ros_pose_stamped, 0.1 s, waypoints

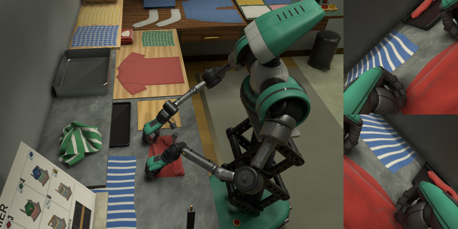R 558 -55 14, 3 1 -100, 97 24 3, 0, tips 16 40 123, 21 54 124, 4 56 124, -13 52 122, -27 54 109. L 547 143 13, 2 -1 -100, -99 13 -2, 0, tips 15 -42 122, 21 -55 124, 4 -57 124, -12 -55 122, -28 -57 109. Base. Camera 538 1084 1210, -6 -75 -66, -100 8 0
right_pose: {position: {x: 0.5582, y: -0.0551, z: 0.0137}, orientation: {x: 0.617, y: 0.787, z: 0.011, w: 0.009}}
right_gripper: {position: 0.0000}
right_thumb: {thumb_x: 0.0156, thumb_y: 0.0402, thumb_z: 0.1227}
right_index: {index_x: 0.0211, index_y: 0.0540, index_z: 0.1244}
right_middle: {middle_x: 0.0044, middle_y: 0.0564, middle_z: 0.1243}
right_ring: {ring_x: -0.0126, ring_y: 0.0521, ring_z: 0.1219}
right_little: {little_x: -0.0272, little_y: 0.0541, little_z: 0.1094}
left_pose: {position: {x: 0.5470, y: 0.1427, z: 0.0134}, orientation: {x: -0.658, y: 0.753, z: -0.010, w: 0.003}}
left_gripper: {position: 0.0000}
left_thumb: {thumb_x: 0.0155, thumb_y: -0.0423, thumb_z: 0.1219}
left_index: {index_x: 0.0205, index_y: -0.0554, index_z: 0.1240}
left_middle: {middle_x: 0.0044, middle_y: -0.0570, middle_z: 0.1239}
left_ring: {ring_x: -0.0125, ring_y: -0.0546, ring_z: 0.1217}
left_little: {little_x: -0.0280, little_y: -0.0567, little_z: 0.1094}
base: {forward: 0.0000, left: 0.0000, turn_left: 0.000}

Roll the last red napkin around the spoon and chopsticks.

right_pose: {position: {x: 0.5566, y: -0.0561, z: 0.0057}, orientation: {x: 0.617, y: 0.787, z: 0.006, w: 0.006}}
right_gripper: {position: 0.0004}
right_thumb: {thumb_x: 0.0165, thumb_y: 0.0510, thumb_z: 0.1190}
right_index: {index_x: 0.0202, index_y: 0.0490, index_z: 0.1229}
right_middle: {middle_x: 0.0043, middle_y: 0.0532, middle_z: 0.1235}
right_ring: {ring_x: -0.0126, ring_y: 0.0518, ring_z: 0.1218}
right_little: {little_x: -0.0272, little_y: 0.0528, little_z: 0.1094}
left_pose: {position: {x: 0.5466, y: 0.1436, z: 0.0074}, orientation: {x: -0.658, y: 0.753, z: -0.005, w: 0.000}}
left_gripper: {position: 0.0004}
left_thumb: {thumb_x: 0.0165, thumb_y: -0.0493, thumb_z: 0.1199}
left_index: {index_x: 0.0210, index_y: -0.0493, index_z: 0.1226}
left_middle: {middle_x: 0.0044, middle_y: -0.0565, middle_z: 0.1239}
left_ring: {ring_x: -0.0125, ring_y: -0.0530, ring_z: 0.1217}
left_little: {little_x: -0.0273, little_y: -0.0539, little_z: 0.1094}
